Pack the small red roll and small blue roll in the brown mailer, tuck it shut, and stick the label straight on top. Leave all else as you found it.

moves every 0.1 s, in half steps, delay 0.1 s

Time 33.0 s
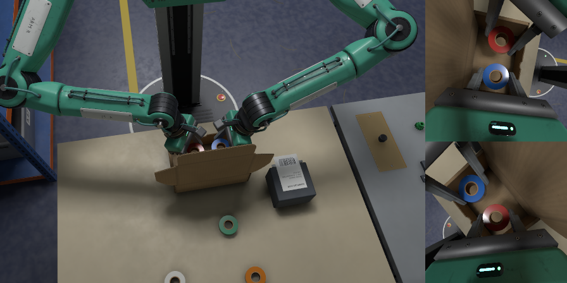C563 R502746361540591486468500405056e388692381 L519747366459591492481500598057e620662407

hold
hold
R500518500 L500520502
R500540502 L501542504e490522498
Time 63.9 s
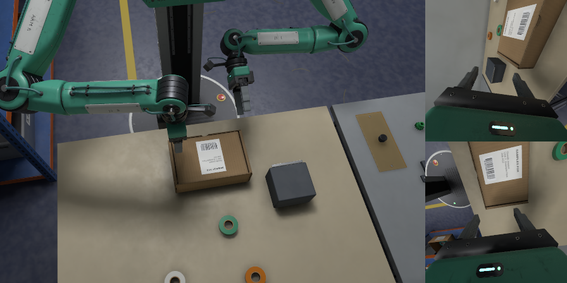C563 R485728365500600500519500402080e395685372 L537735391517542411492591541080e620709453

hold
hold
hold
hold
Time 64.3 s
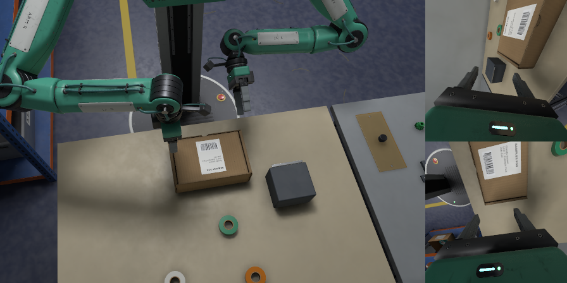C563 R484727365500600500519500402080e392684373 L538735391517542411492591541080e620709453

R498498502
hold
hold
hold
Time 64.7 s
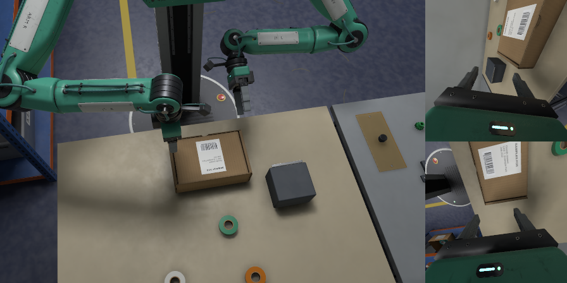C563 R483727365500600500519500402080e392684373 L537735391517542411492591541080e620709453

hold
hold
hold
hold
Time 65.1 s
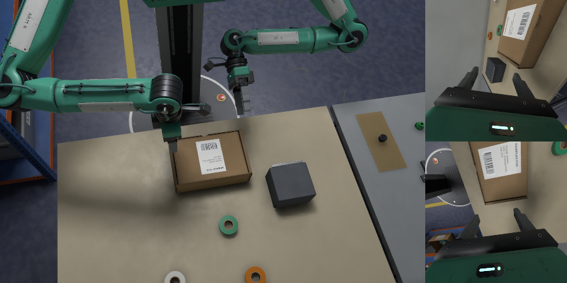C563 R483727365500600500519500402080e392684373 L538735391517542411492591541080e620709453

done
